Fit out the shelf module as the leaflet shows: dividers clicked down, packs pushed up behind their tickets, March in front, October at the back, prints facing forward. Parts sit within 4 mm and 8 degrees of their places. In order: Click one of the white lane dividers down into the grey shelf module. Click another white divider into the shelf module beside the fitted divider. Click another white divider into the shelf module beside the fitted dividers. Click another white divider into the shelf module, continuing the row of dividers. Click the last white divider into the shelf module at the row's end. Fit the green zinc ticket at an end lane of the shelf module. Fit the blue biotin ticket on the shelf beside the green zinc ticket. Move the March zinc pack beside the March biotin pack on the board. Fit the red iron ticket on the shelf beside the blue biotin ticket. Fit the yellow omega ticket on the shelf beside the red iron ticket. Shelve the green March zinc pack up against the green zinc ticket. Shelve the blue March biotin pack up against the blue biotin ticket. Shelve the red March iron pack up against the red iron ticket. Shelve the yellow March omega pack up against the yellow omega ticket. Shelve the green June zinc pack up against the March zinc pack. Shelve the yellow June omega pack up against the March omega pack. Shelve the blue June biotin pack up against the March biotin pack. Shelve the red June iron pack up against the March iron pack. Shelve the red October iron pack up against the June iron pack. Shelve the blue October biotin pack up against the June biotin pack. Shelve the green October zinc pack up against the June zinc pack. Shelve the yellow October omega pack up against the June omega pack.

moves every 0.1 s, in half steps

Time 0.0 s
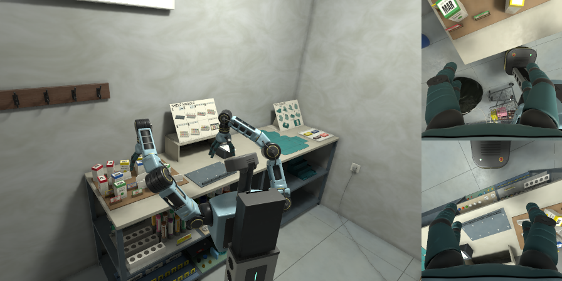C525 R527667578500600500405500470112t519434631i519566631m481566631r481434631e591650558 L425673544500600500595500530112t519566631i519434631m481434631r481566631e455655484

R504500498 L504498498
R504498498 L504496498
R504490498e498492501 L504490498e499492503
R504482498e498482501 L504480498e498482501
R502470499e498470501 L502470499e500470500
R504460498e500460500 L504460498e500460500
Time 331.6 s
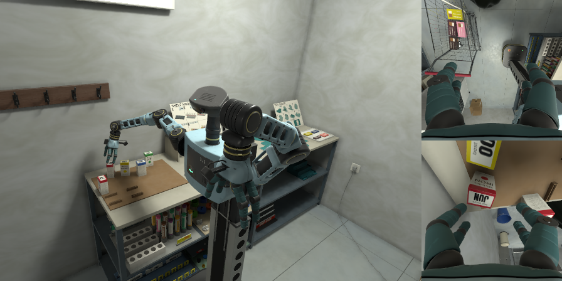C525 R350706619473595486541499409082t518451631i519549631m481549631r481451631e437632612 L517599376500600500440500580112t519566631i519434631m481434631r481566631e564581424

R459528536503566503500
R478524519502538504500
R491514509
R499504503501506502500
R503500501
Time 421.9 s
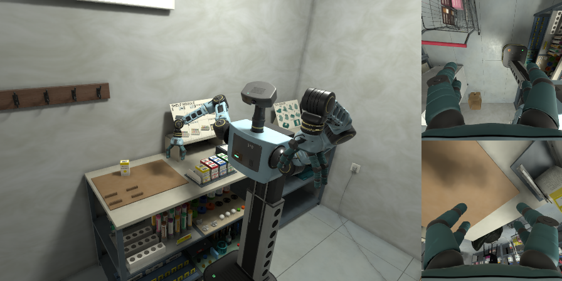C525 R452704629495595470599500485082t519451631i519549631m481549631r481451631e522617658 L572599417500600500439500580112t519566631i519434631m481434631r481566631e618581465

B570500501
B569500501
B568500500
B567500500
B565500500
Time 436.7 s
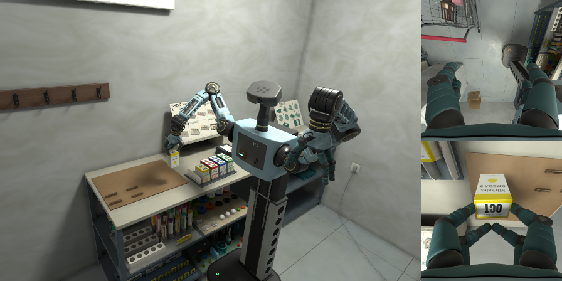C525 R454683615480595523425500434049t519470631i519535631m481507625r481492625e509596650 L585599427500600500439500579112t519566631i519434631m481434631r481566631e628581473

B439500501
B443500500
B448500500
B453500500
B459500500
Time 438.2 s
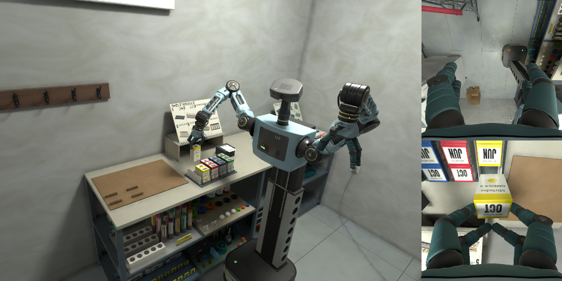C525 R485683639480595523425500434049t519470631i519535631m481507625r481492625e543596676 L617599451500600500438500579112t519566631i519434631m481434631r481566631e663581500

R506500504
R511512506499502503500
R517524508
R515524509
hold
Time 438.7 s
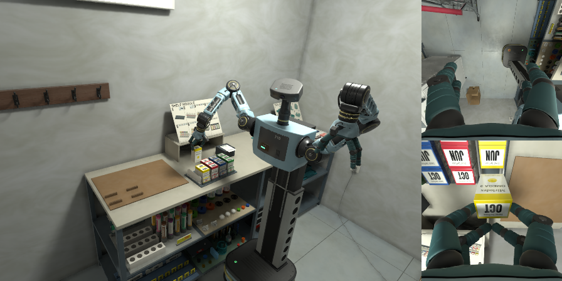C525 R488686640479595523424499434049t519470631i519535631m481507625r481492625e544596676 L617599451500600500438500579112t519566631i519434631m481434631r481566631e663581500

hold
hold
hold
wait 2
R503520501
R501542502
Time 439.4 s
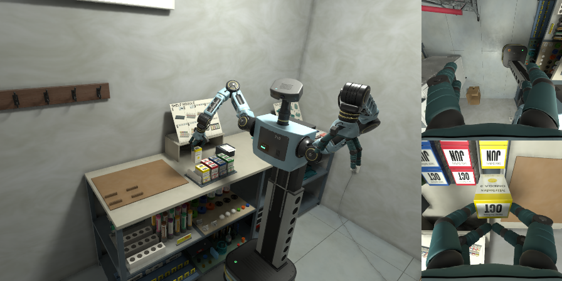C525 R488688640479595523424499435049t519470631i519535631m481507625r481492625e544596676 L617599451500600500438500579112t519566631i519434631m481434631r481566631e663581500

R501574502501502502500
R500596500
R502600499
R505590498
R509570496
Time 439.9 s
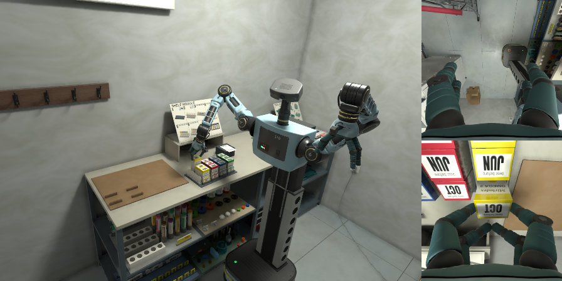C525 R487706640479595524424499435049t519470631i519535631m481507625r481492625e533604676 L617599451500600500438500579112t519566631i519434631m481434631r481566631e663581500

R510554493
R510540493
R508530494
R506522495
R503518497
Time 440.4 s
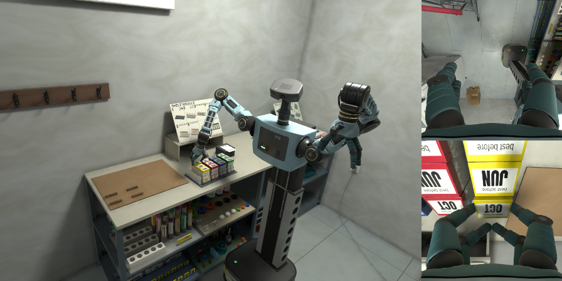C525 R489714639479595524424499435049t519470631i519535631m481507625r481492625e528610676 L617599451500600500438500579112t519566631i519434631m481434631r481566631e663581500

hold
hold
R503500501
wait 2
Rt500509498i500485497
Rt500499500i500499500
Rt500498500i500502500m500502500r500498500
Rt500496500i500504500m500504501r500496501
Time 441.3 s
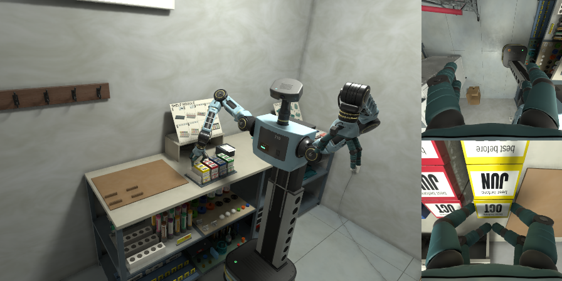C525 R489715639479595524424499435054t519467631i519537631m481508625r481491625e527612676 L617599451500600500438500579112t519566631i519434631m481434631r481566631e663581500

Rt500491500i500510500m500519504r500481504
Rt500489500i500511500m500525505r500475505
Rt500492500i500506500m500524505r500476505
Ri500498500m500517503r500483503
Rt500501500i500493500m500510501
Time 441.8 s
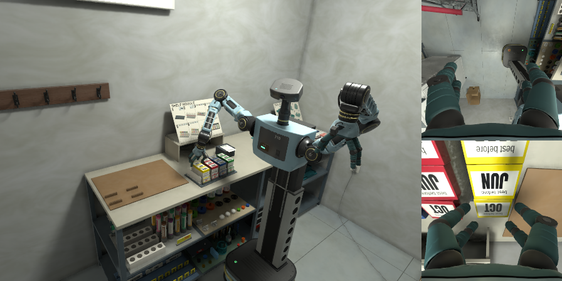C525 R489715639479595524424499435071t519457631i519544631m481535631r481465631e527611676 L617599451500600500438500579112t519566631i519434631m481434631r481566631e663581500

Rt500501500r500495500
R503494501m500503500r500497500
R503484501
R503476501
R501470502m500501500
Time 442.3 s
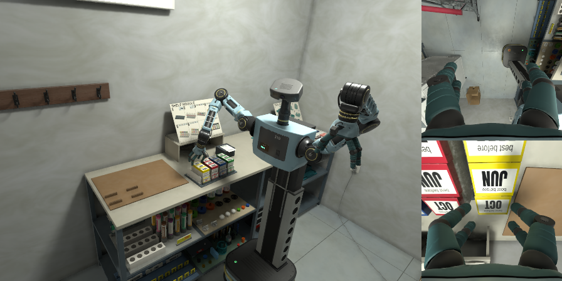C525 R489713639479595524424499435065t519458631i519539631m481538631r481461631e528610676 L617599451500600500438500579112t519566631i519434631m481434631r481566631e663581500

R503474501
hold
Rt500502500
hold
Rt500502500
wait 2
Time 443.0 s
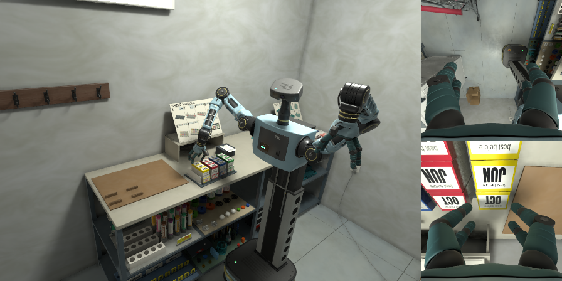C525 R489710639479595524424499435063t519460631i519539631m481539631r481461631e529608676 L617599451500600500438500579112t519566631i519434631m481434631r481566631e663581500

hold
R501478502t500488500i500512500m500513500r500487500
R499456498t500479500i500521500m500522500r500478500
R504426485497500497500
R510412465493500494500i500513499
R521416434488500488500
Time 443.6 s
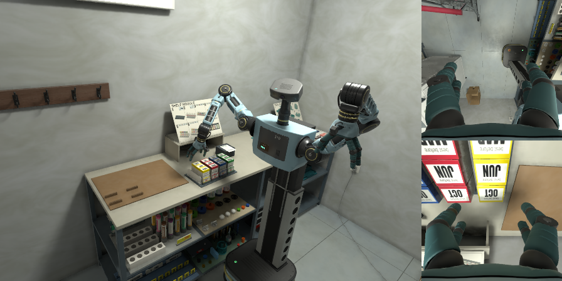C525 R489701637480595522424499435102t519440631i519558632m481559631r481441631e534602676 L617599451500600500438500579112t519566631i519434631m481434631r481566631e663581500

R529434408484500483500
R533452389480500480500
R535462381478500479500
R534466380478500479500
R535466381478498479500
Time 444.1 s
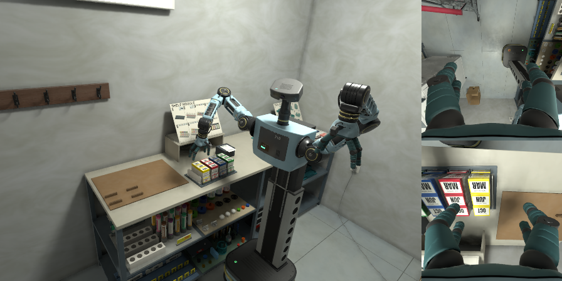C525 R495690615491599510424500435105t519439631i519560631m481560631r481439631e528610676 L617599451500600500438500579112t519566631i519434631m481434631r481566631e663581500

R530472401479500483500
R526478425483500486500
R515488456
hold
hold
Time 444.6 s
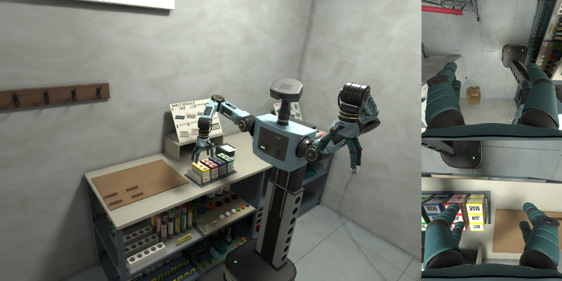C525 R500686600500600501424500435105t519439631i519560631m481560631r481439631e520620673 L617599451500600500438500579112t519566631i519434631m481434631r481566631e663581500

hold
hold
hold
hold
hold
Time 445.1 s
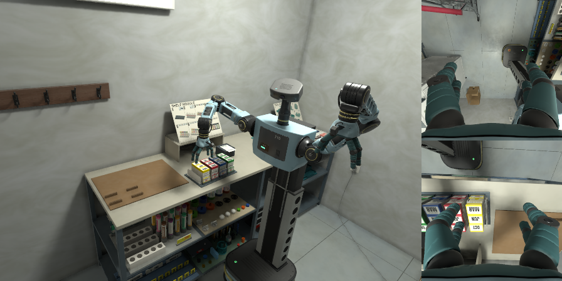C525 R500686600500600500424500435105t519439631i519560631m481560631r481439631e520621673 L617599451500600500438500579112t519566631i519434631m481434631r481566631e663581500

hold
hold
hold
hold
hold
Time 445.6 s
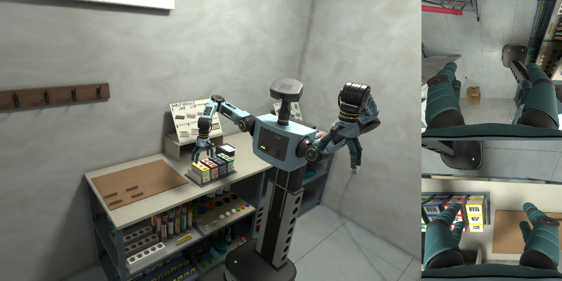C525 R500686600500600500424500435105t519439631i519560631m481560631r481439631e520621673 L617599451500600500438500579112t519566631i519434631m481434631r481566631e663581500

done
